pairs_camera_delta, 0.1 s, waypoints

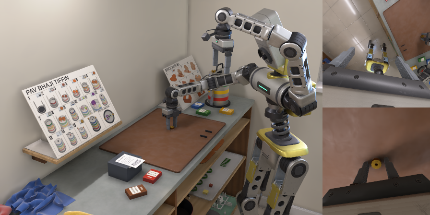R 60 110 2107, 0 92 38, 75 -25 61, 42. L 249 -170 1505, 0 92 38, -26 -37 89, 110. Base. Camera 928, 0 -92 -38

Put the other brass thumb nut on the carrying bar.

R: position x=+0 y=+0 z=-1 rotation rx=+0.4 ry=+0.2 rz=+0.3 grip=-41 | L: position x=-1 y=+0 z=+0 | base forward=+0 left=+0 turn_left=-0.1
